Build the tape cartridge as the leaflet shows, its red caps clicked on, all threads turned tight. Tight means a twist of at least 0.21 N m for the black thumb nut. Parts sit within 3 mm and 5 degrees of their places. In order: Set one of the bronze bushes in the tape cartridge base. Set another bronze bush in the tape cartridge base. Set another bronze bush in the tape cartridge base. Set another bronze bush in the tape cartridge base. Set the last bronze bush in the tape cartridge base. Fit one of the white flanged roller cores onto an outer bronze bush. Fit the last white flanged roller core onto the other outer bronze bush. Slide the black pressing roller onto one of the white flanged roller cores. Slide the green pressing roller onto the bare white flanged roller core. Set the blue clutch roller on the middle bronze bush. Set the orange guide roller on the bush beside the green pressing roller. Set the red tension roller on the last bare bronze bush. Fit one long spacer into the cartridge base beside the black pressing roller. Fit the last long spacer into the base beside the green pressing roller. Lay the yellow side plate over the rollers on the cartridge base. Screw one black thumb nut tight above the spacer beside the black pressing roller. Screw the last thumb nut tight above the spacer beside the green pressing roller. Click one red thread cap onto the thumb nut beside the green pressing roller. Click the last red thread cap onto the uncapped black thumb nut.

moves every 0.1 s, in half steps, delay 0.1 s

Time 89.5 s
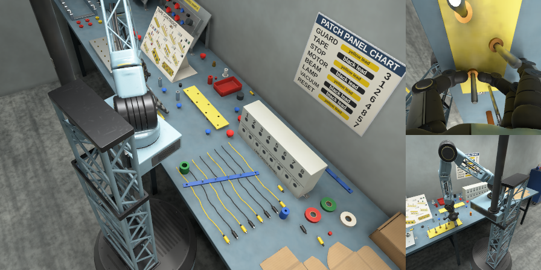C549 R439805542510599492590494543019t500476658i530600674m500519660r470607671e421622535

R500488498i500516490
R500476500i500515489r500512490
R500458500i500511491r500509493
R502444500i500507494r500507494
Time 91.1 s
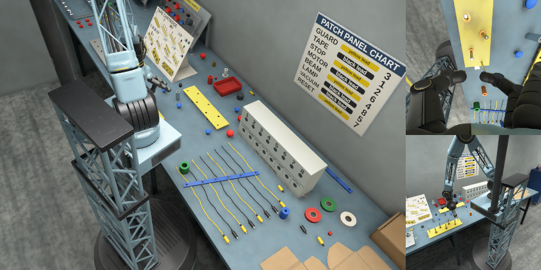C549 R439771542510599492590494543026t500474658i530625657m500523660r470625657e421596506

Rt500470519m500531518
Rt500450519m500547518
Rt500445511m500552510
Rt500458501
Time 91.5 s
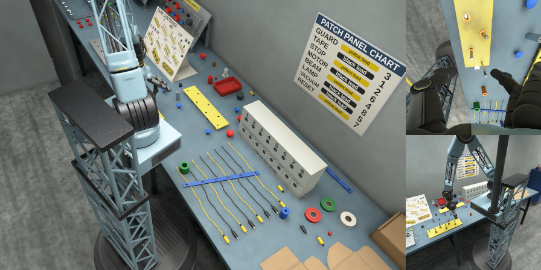C549 R439771542510599492590494543094t500441678i530625657m500559680r470625657e420596506

Rt500476497m500523498
Rt500489497
Rm500505499
R502498500498500500500t500501499m500498499
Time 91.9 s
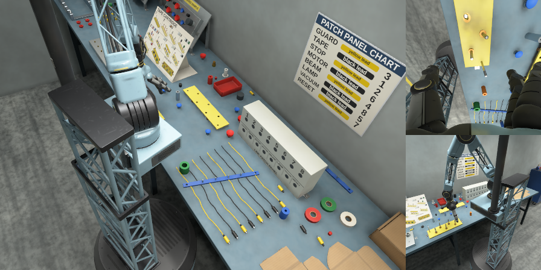C549 R439771542510599492590494543152t500408676i530625657m500590678r470625657e420596506

R512496504494496504500t500505500m500494500
R522496510490492506500t500508500m500491500
R536494517492484506500t500510500m500490500
R542492519498478504500t500511500m500489500
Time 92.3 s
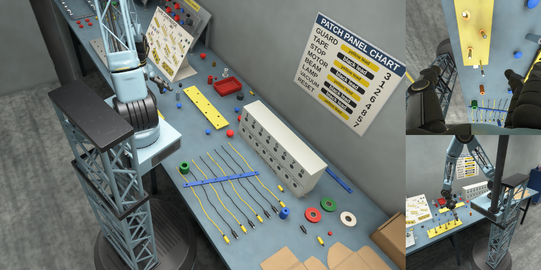C549 R442771543508599487589499546145t500414676i530625657m500582679r470625657e424596508

R552490521502472502500t500509499m500490499
R564490527502468502500t500507499m500490499
R575488535502460502500t500506499m500489499
R583488542504456502500t500506500m500489500
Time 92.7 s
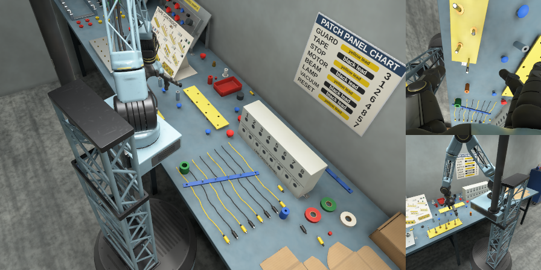C549 R453769548509599489577500564121t500425676i530625657m500569678r470625657e433595510

R589488542504454502500t500507500m500489500
R591490542502452502500t500508500m500489500
R591492546502452502500t500509500m500488500
R589492546502452504500t500509500m500488500
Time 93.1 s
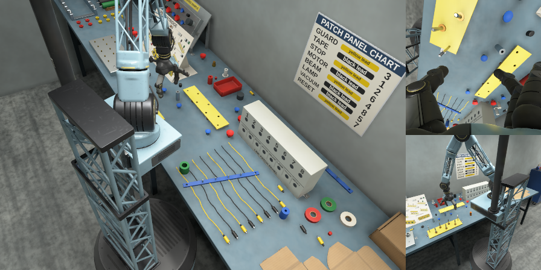C549 R471766557509599494550500586101t500432676i530625657m500556678r470625657e447595511

R587490548504452504500t500509500m500488501
R589490548502452504500t500509500m500488500
R587492548502452504500t500509500m500488500
R587494550502454504500t500510500m500488500
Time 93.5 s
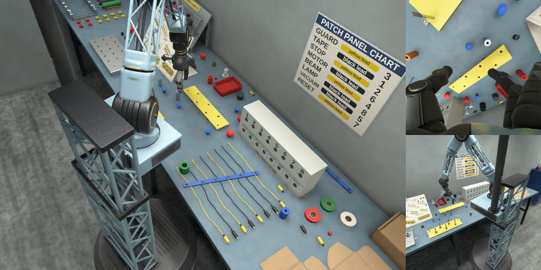C549 R487765566508600498522500598080t500440676i530625657m500544678r470625657e464596512

R585494552502454504500t500510500m500489500
R585492554500452504500t500510500m500495500
R583494556500452504500t500511500m500496500
R583494560500452504500t500512500
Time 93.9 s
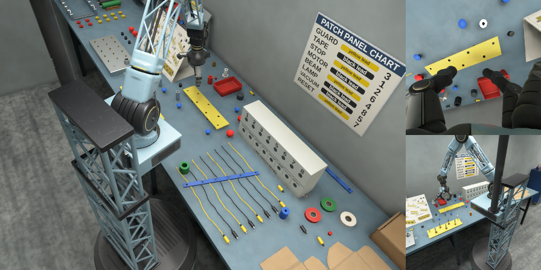C549 R507763577505600500483501599056t500452676i530625657m500531678r470625657e482600512

R579494561500452504500t500512500
R579494563500452504500t500508500
R577496565500452504500t500502499i500499501m500495499r500499501
R575496567500452502500t500502500i500500499m500499500r500500499
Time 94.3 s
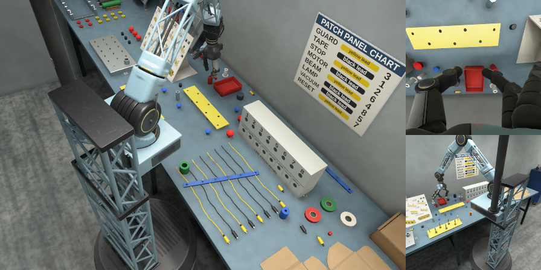C549 R524762590501600500450500587043t500463676i530625657m500530678r470625657e498608513

R569496571500452500500t500504500m500501500
R563496577500452500500t500502500i500500499m500499500r500500499
R557498581500452500500t500505499i500499501m500494498r500499501
R550498585502452500500t500502500i500504496m500501500r500504496
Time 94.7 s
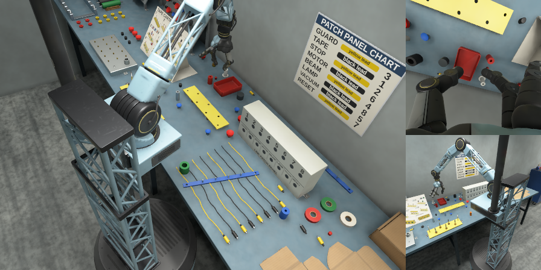C549 R536761603500600499426501568040t500465676i530620661m500529678r470620661e511620517

R540498589502454500500t500502500
R532498591502454498500i500505496r500505496
R520500594502452498500t500501500i500505496r500505496
R512508590502456498500
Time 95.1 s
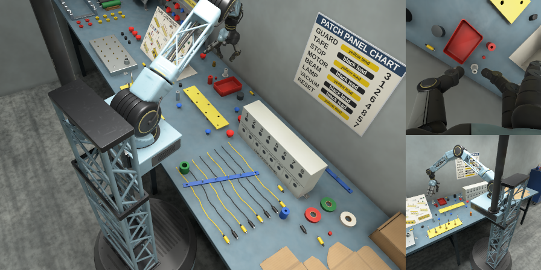C549 R546761623500600499406500535038t500468676i530621660m500529678r470621660e518635525

R511540568502470500500
R515574542502486498500
R518586526502494498500i500502498
R516574520502496498500r500502498
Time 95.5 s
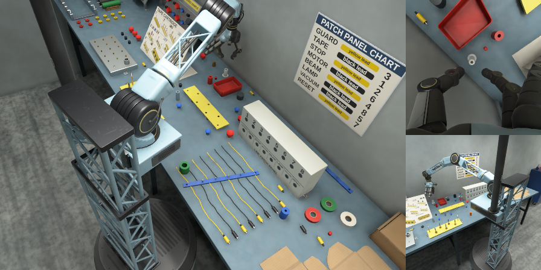C549 R549768636500600499401500517038t500468676i530623658m500529678r470623658e519653534

R510560516
R508548512502498500500
R504536504
R502524500
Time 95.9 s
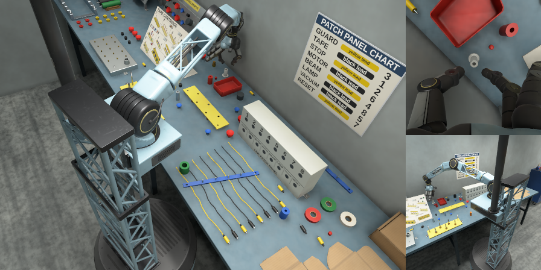C549 R552782640500600500401500514038t500468676i530623659m500529678r470623659e519666539

R500512498
hold
hold
hold
R500502500
